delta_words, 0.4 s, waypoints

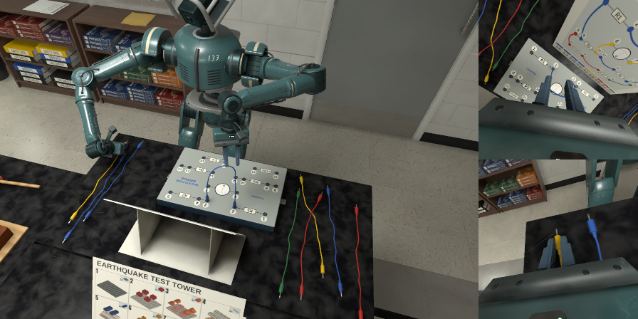R -516 1067 1079, 19 62 76, 97 0 -24, 12. L -9 800 736, 4 95 -29, -99 -1 -17, 26. Base. Camera 1883, 1 73 68, 100 -2 0

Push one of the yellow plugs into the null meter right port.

R right 56 up 50 near 34 tipnear 9 ccw 1 tipleft 2 close 12 L right 0 B500500500
